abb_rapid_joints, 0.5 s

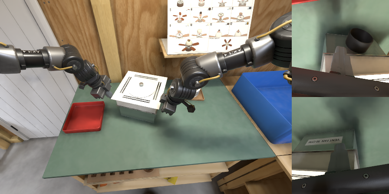R joints 105 17 -125 110 -44 -14 105, 539 -86 126, 30 22 -93, -93 29 -23, 0. L joints 100 31 -119 88 -44 11 46, 617 184 126, 15 -34 -93, 94 -23 24, 0. Torso joints 772. Base. Head 0 47. Camera 131 1 648, 68 0 -73, 0 -100 0
T_ROB_R: MoveAbsJ [105.5,16.7,-124.6,110.4,-44.0,-13.7,104.8], vmax, fine, tool0;
T_ROB_R: g_MoveTo 0.0;
T_ROB_L: MoveAbsJ [99.5,30.5,-119.0,88.3,-43.9,11.5,45.9], vmax, fine, tool0;
T_ROB_L: g_MoveTo 0.0;
Set_torso [772.3];
Set_base [0.0,0.0,0.0];
Set_head [0.1,46.9];

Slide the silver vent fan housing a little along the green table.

T_ROB_R: MoveAbsJ [100.6,13.2,-124.5,103.4,-42.9,-14.3,102.2], vmax, fine, tool0;
T_ROB_L: MoveAbsJ [95.8,26.7,-119.3,86.0,-41.6,8.9,46.9], vmax, fine, tool0;
T_ROB_L: g_MoveTo 0.5;
Set_torso [773.5];
